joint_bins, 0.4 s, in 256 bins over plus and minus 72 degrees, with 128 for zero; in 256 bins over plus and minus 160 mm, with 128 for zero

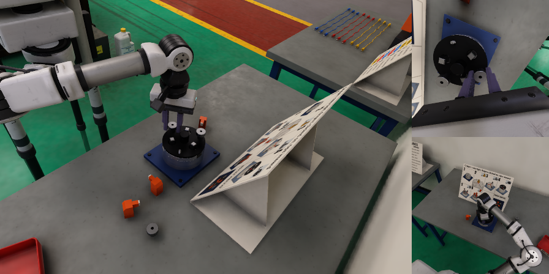R joints 41 114 -73 108 -63 98 124, 648 137 940, 1 0 -100, -79 -61 0, 25. Torso joints 465. Base. Camera 1065 -232 1467, -44 55 -71, 70 70 12

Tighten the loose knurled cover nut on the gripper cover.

128 129 127 128 128 127 186 93 128 128 128 128
